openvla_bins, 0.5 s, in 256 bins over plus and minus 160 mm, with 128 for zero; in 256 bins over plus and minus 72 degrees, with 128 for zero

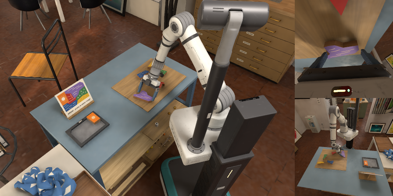R -9 -21 1493, -34 86 37, 76 49 -44, 110. Base. Camera 1138, 0 -67 -74

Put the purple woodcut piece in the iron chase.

128 133 134 128 128 128 255 128 128 128
